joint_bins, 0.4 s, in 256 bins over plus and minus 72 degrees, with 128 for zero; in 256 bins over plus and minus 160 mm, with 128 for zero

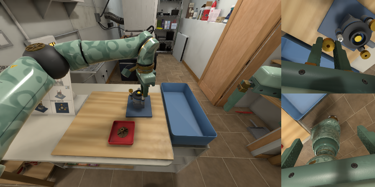R joints 138 62 -100 122 -106 124 -143, 382 -267 284, 0 0 -100, -32 -95 0, 110. L joints 112 17 -93 84 -116 112 148, 527 54 196, 0 0 -100, 89 47 0, 22. Torso joints 270. Camera 178 14 494, 75 12 -65, 16 -99 0

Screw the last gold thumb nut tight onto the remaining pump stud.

128 128 128 128 128 128 128 255 127 124 128 112 125 131 147 41 128
